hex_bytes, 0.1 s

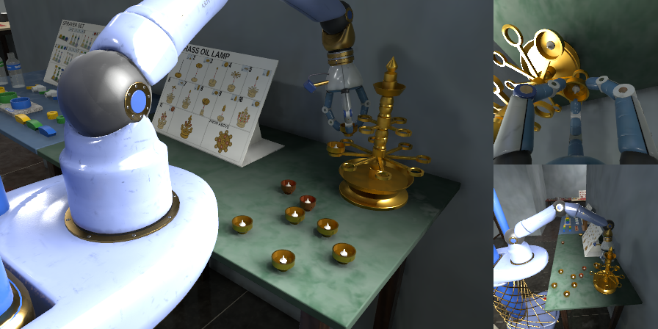R 247 355 936, 18 97 -15, 18 11 98, 36, tips 0 -25 146, 23 13 146, -22 13 146. Base. Camera 500, 0 44 90, 100 0 0

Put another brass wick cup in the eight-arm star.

800800800800800800DA5800800800800800800800800800800800800
